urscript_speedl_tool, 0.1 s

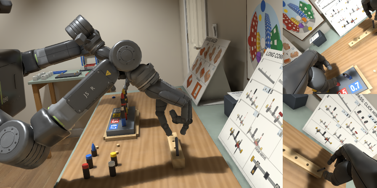R 59 264 662, 0 100 0, 100 0 0, 9, tips 15 30 124, 15 64 126, 7 43 74, -9 40 66, -21 39 60. L -92 196 921, 0 100 0, -100 0 0, 13, tips 15 -27 124, 15 -67 126, 6 -43 72, -9 -40 66, -21 -39 60. Base. Camera 371, -2 24 97, 100 10 0

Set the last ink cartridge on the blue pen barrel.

speedl(in_tool([0.000, 0.000, 0.000, 0.00, 0.00, 0.00]), a=5) # right
rq_move(232) # right
set_thumb([0.000, 0.000, 0.000]) # right
set_index([0.000, 0.000, 0.000]) # right
set_middle([0.000, 0.000, 0.000]) # right
set_ring([0.000, 0.000, 0.000]) # right
set_little([0.000, 0.000, 0.000]) # right
speedl(in_tool([-0.197, 0.062, -0.031, 0.00, 0.00, 0.00]), a=5) # left
rq_move(219) # left
set_thumb([0.000, 0.000, 0.000]) # left
set_index([0.000, 0.000, 0.000]) # left
set_middle([0.001, 0.001, 0.012]) # left
set_ring([0.000, 0.000, 0.000]) # left
set_little([0.000, 0.000, 0.000]) # left
set_base([0.000, 0.000, 0.00])
